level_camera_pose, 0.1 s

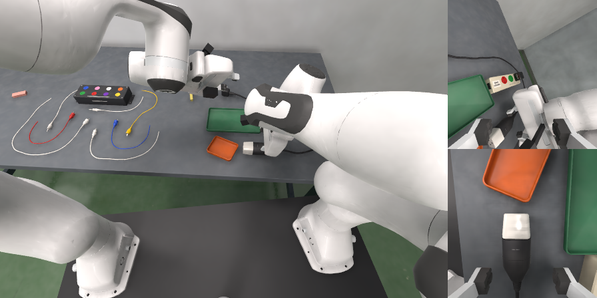R 139 575 430, -26 97 2, 6 0 100, 68. L 14 424 535, 89 37 25, 45 -79 -41, 68. Camera 652, 0 83 55, 100 0 0
R535644358474597502506500600068 L503606384589537525545421459068

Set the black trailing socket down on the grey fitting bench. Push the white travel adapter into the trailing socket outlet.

R533637361475597501506500600068
